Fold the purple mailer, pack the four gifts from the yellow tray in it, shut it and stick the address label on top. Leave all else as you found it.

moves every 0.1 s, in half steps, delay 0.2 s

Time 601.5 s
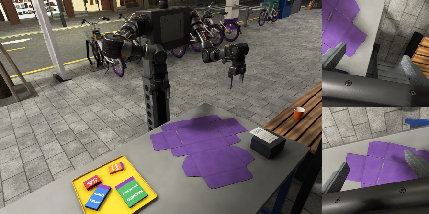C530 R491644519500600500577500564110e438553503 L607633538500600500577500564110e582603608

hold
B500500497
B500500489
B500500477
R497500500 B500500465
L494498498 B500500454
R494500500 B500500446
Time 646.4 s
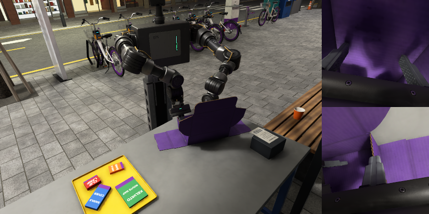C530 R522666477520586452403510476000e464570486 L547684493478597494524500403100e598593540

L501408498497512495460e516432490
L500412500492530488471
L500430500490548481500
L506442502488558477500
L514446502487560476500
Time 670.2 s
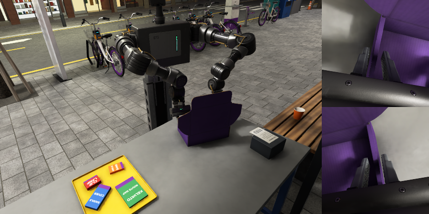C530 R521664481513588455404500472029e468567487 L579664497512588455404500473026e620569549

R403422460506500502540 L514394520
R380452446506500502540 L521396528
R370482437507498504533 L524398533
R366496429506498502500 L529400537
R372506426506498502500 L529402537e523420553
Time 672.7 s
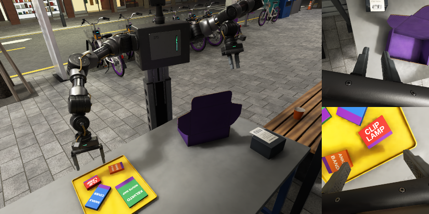C530 R408671421509596474405500468105e393573493 L598599523513588455404500473026e636522588

R500500503 L500498503
hold
hold
hold
hold
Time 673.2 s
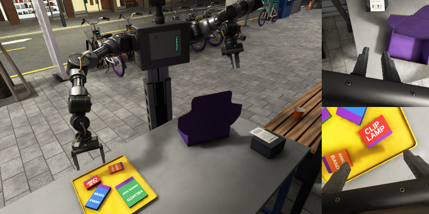C530 R408671421509596474405500468105e393573493 L598599523513588455404500473026e636522589

B500500499
B496500493
R500500500 B488500481
R496500502 B479501467
R492498506 L493496505 B471501454
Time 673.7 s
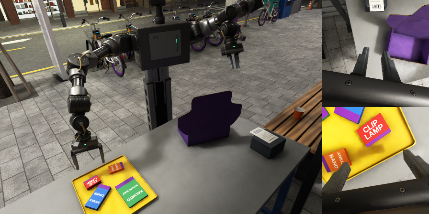C530 R404671424508596474405500470105e389573497 L596600522511589455403500475026e635522588

R491498508498502499500 B464502443
B458502435
R497498503 L499500502 B454503427
B452503425
B451504422
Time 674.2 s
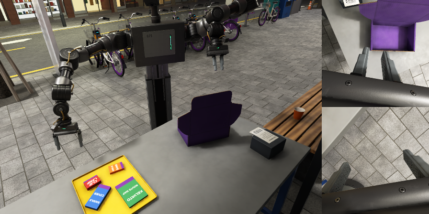C530 R359671467503596473400500492105e361573541 L568599521502588453400500496026e620522576

B452503425
B454503429
B459503437
B465502445
L504502495 B471502456
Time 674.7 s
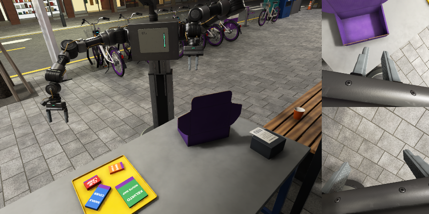C530 R316671539494596473402500521105e340573603 L531599530488588455403500525026e599522567

R504500493 B479501469
L504502495 B488501481
R504500493 B498501494
R504502493 L504504495 B509501499
B522501500
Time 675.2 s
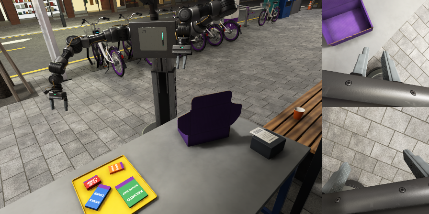C530 R309670559492596473404500528105e337573627 L523599534485588456405500533026e591522566

B535500498
B546500496
B555500496
B562500498
B564500498
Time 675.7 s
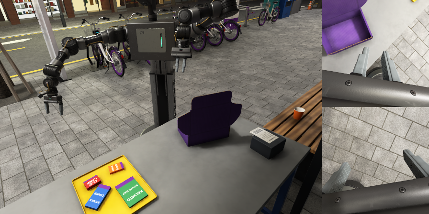C530 R304671540492596473404500528105e333573608 L519599515485588455405500532026e587522547

L503500500 B567500499
B565500500
B559500500
B553500500
B543500499
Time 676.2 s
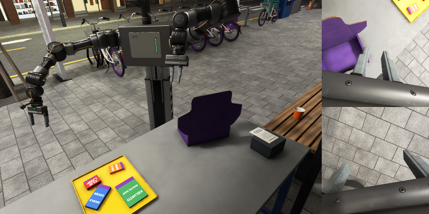C530 R295671504492596474404500528105e324573575 L509600479485589456405500533026e579522514

B531500500
B519500500
B508500501
B501500507
B499500518
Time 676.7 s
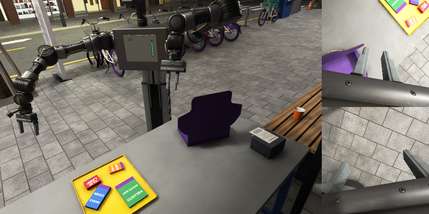C530 R291671493492596474404500529105e320573561 L506600467485589456406500533026e575522500

B499500530
R505498494 L505502497 B500500540
R505500494502498501500 B500500548
B500500556
R502498501 B500500563
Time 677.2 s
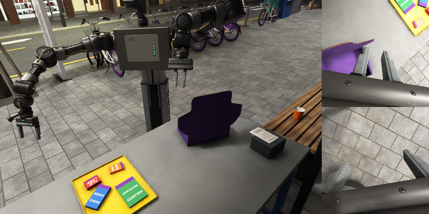C530 R305671474495596473402500518105e326573545 L521599472490588455402500522026e586522512

R502498501 L502498504 B500500570
B500500574
B500500577
B500500581
R500498500 B499500583
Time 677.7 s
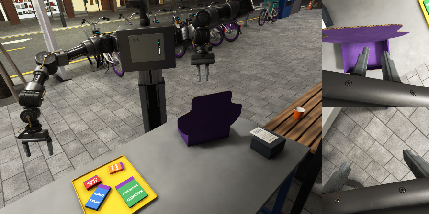C530 R349671432503596473401500489105e347573509 L557599492503588453400500494026e606522544

R502498501 B499500582
B500500581
B500500578
B500500573
B500500569
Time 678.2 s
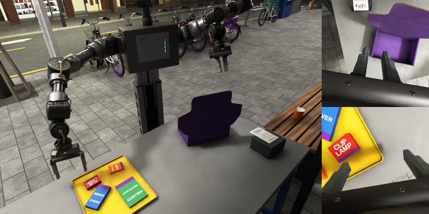C530 R406671404511596475408500460105e381573476 L587599522516588456406500465026e618522587

R497498500 B500500562
B500500554
R497500500 B500500546
R497500500 B500500537
R497502500 L497500497 B499500527
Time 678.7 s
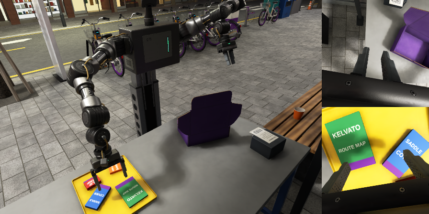C530 R448671394515596477418500442105e411573460 L601599547525588460416500446026e619522619

R496500499 B500500517
R494500500 L497498497
hold
hold
hold
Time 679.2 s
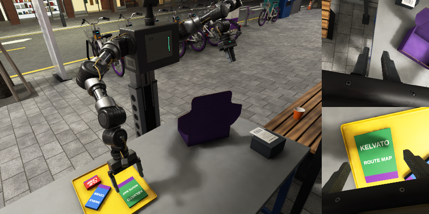C530 R456671393516596478421500439105e419573457 L603599552527588462418500443026e617522626

hold
R500504503
R498528506
R496554507
R496562507
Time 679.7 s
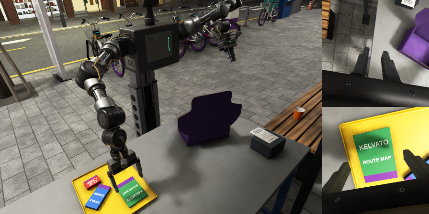C530 R456672394517596478421500439105e419574457 L603599552527588462418500443026e617522626

R497550503
R499532502
R500520500
hold
hold
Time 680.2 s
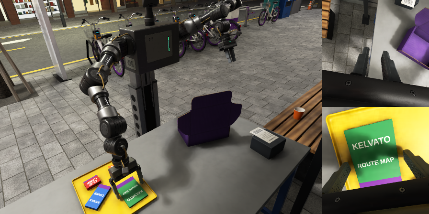C530 R456684395517596478421500439105e421581457 L603599552527588462418500443026e617522626

hold
R500500500500502500480
hold
hold
hold
hold
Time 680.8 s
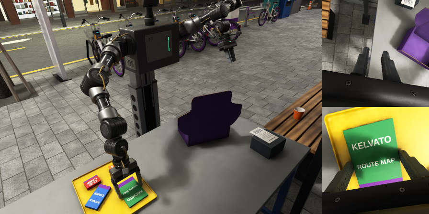C530 R456684395516596478420500439089e422582457 L603599552527588462418500443026e617522626

hold
R500500500500500500495
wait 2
R500446500
R500394506
R508366531
R516382568
R526412603
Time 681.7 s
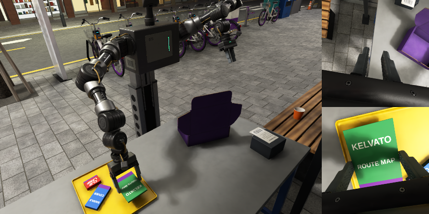C530 R456669396516596478420500440089e414571457 L603599551527588462418500443026e617522626

R532440624e442456516
R536466637
R538478642
R538486644
R539488646
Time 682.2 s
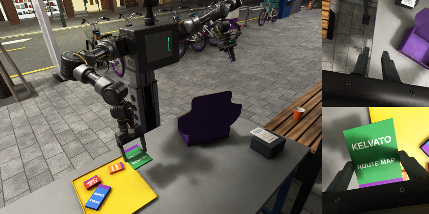C530 R465654428516596477420499440089e401562461 L603599552527588462418500443026e617522626

R541492644501504498500e535490490
R545494642501510498500
R551494638502514501500
R562494634502514501500
R573492630502514501500e679476486
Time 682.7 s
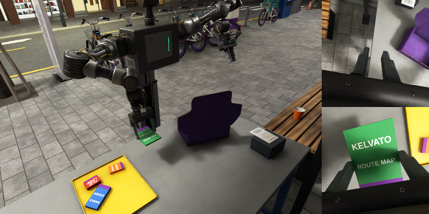C530 R475653458516596477417500444089e411560458 L603599552527588462418500443026e617522626

R583490622500516500500
R595486614500516500500e718462527
R604486601500516500500e712452553
R614484585500516500500e688454569
R622484572500516500500e655466573
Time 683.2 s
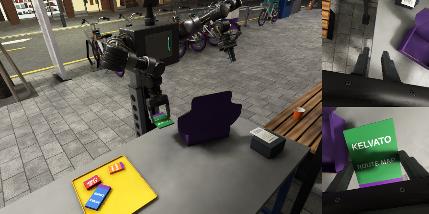C530 R499650487512596475410500456089e459552460 L603599552527588462418500443026e617522626

R633482557501516498500e624482570
R636482547501516498500e609474576
R638484538501516498500e599470584
R642486533500514500500e592480586
R643490532500512500500e584502581
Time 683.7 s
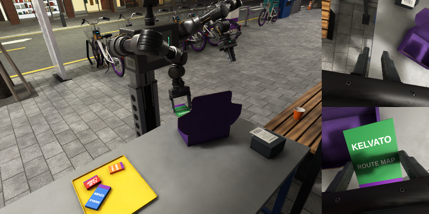C530 R527647498509596474405500467089e491545478 L603599552527588462418500443026e617522626

R636502531e578520579
R610540525500504497500e566556564
R576574515e549580544
R539564507
R513532500
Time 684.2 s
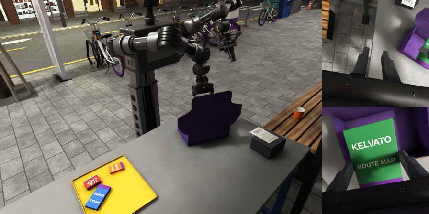C530 R556652504507596473404499474089e509553495 L603599552527588462418500443026e617522626

hold
hold
hold
hold
R511510465
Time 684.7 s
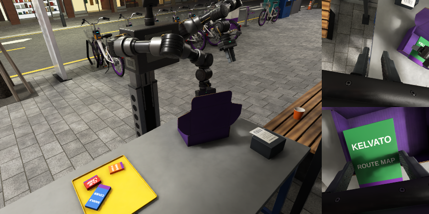C530 R558656504508596473404500473089e510557496 L603599552527588462418500443026e617522626

R519520435
R518534432
R511544457e493542486
R504564480e497564495 Le500500500
R502582494e500586500
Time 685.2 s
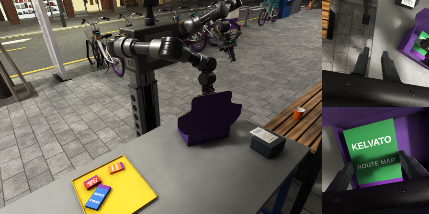C530 R561663493507596474404500473089e509562493 L603599552527588462418500443026e617522626

R500596500e499594507
R499594502e497592510
R498570499e495568509
R499542502500498500510e495544506
R500514500
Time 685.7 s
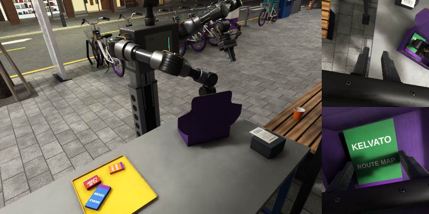C530 R561682493507596473404500473089e508582495 L603599552527588462418500443026e617522626

hold
hold
hold
hold
hold
hold
